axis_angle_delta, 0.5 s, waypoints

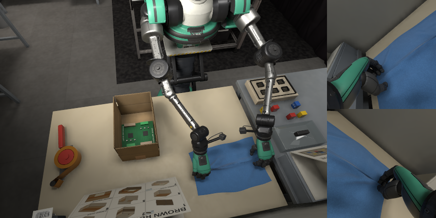R 724 -92 815, 1 0 -100, 100 0 1, 0, tips 17 44 122, 21 59 125, 5 58 124, -12 54 121, -27 56 109. L 714 178 815, 3 1 -100, -100 0 -3, 30, tips 15 -25 124, 21 -71 125, 4 -69 125, -13 -70 122, -28 -72 109. Base. Camera 886 -307 1711, -50 9 -86, 17 99 0

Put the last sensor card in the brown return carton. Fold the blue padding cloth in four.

right position: 0.0 0.0 -0.1; rotation: -0.33 0.94 -0.01 0.1; thumb: 0.4 3.1 -1.8; index: -0.2 -2.1 -0.9; middle: 0.0 -1.0 -0.4; ring: 0.0 0.1 0.0; little: 0.0 0.0 0.0
left position: -0.1 0.1 -0.5; rotation: 0.60 0.77 0.21 0.3; gripper: 0.0; thumb: 0.3 -2.8 -0.9; index: 0.0 1.5 -0.4; middle: 0.0 0.9 -0.3; ring: 0.0 0.7 0.0; little: 0.0 0.6 0.0
base: 0.0 0.0 0.0
